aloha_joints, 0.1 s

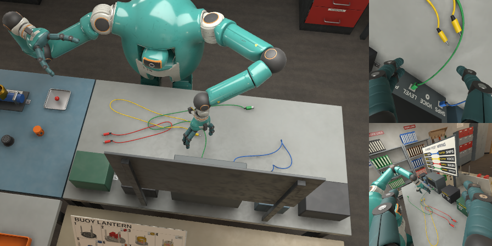R joints 35 60 49 119 -58 85 -84, 336 -296 442, 46 88 -14, 85 -48 -22, 126, tips 0 -75 146, 12 74 147, -12 74 147. L joints 109 75 -103 124 83 -62 20, 440 221 76, 23 -1 -97, -59 79 -15, 107, tips 0 63 146, 12 -61 147, -12 -61 147. Torso joints 469. Base. Camera 1055 241 1469, -44 -6 -90, -12 99 -1
[1.910, 1.314, -1.800, 2.157, 1.454, -1.075, 0.348, 0.85, 0.000, 0.063, 0.146, 0.012, -0.061, 0.147, -0.012, -0.061, 0.147, 0.611, 1.052, 0.856, 2.072, -1.007, 1.486, -1.465, 1.00, 0.000, -0.075, 0.146, 0.012, 0.074, 0.147, -0.012, 0.074, 0.147, 0.469, 0.000, 0.000, 0.000]

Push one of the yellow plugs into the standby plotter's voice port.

[1.895, 1.284, -1.792, 2.133, 1.519, -1.100, 0.465, 0.73, 0.000, 0.057, 0.146, 0.012, -0.051, 0.147, -0.012, -0.051, 0.147, 0.611, 1.052, 0.856, 2.073, -1.007, 1.485, -1.464, 1.00, 0.000, -0.075, 0.146, 0.012, 0.074, 0.147, -0.012, 0.074, 0.147, 0.469, 0.000, 0.000, 0.000]
